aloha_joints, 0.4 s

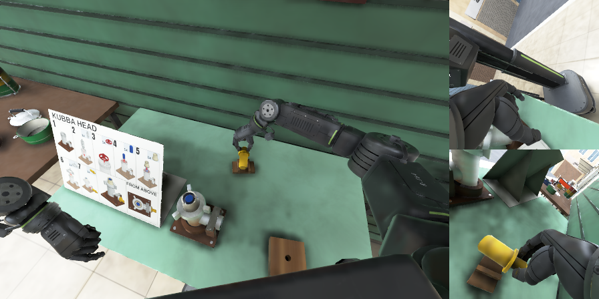R joints 62 39 -74 78 93 -61 -42, 546 -142 81, -11 -7 -99, 29 95 -10, 16, tips 12 19 105, 20 47 106, 5 49 105, -8 33 49, -18 34 44. L joints 58 92 -83 125 119 -74 -133, 267 296 135, 17 -28 -95, 85 53 -1, 41, tips 12 -3 104, 13 -75 105, 5 -37 62, -8 -34 55, -18 -33 50. Torso joints 765. Base. Head -8 52. Camera 128 -10 629, 61 -9 -79, -14 -99 0
[1.011, 1.606, -1.453, 2.175, 2.079, -1.285, -2.327, 0.51, 0.012, -0.003, 0.104, 0.013, -0.075, 0.105, 0.005, -0.037, 0.062, -0.008, -0.034, 0.055, -0.018, -0.033, 0.050, 1.081, 0.672, -1.295, 1.353, 1.632, -1.064, -0.726, 0.20, 0.012, 0.019, 0.105, 0.020, 0.047, 0.106, 0.005, 0.049, 0.105, -0.008, 0.033, 0.049, -0.018, 0.034, 0.044, 0.765, 0.000, 0.000, 0.000, -0.143, 0.902]

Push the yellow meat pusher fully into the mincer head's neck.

[1.011, 1.605, -1.453, 2.174, 2.078, -1.285, -2.326, 0.51, 0.013, -0.003, 0.104, 0.013, -0.075, 0.105, 0.005, -0.037, 0.062, -0.008, -0.034, 0.055, -0.018, -0.033, 0.050, 0.952, 0.869, -1.269, 1.671, 1.441, -0.759, -0.278, 0.01, 0.014, 0.042, 0.098, 0.018, 0.036, 0.101, 0.004, 0.037, 0.100, -0.008, 0.034, 0.048, -0.018, 0.034, 0.044, 0.765, 0.000, 0.000, 0.000, -0.142, 0.902]
